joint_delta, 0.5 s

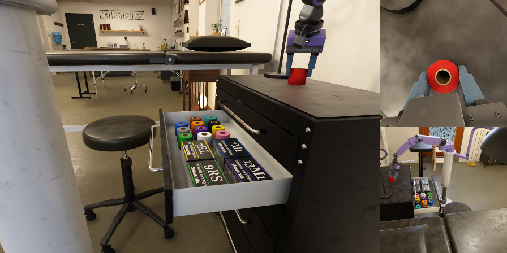R joints 15 10 73 52 23 37 -52, 686 -243 273, 40 7 -91, 18 -98 0, 51. Camera -71 -355 346, 76 54 -37, 58 -81 0

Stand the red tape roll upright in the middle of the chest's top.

R502498510494504496495515
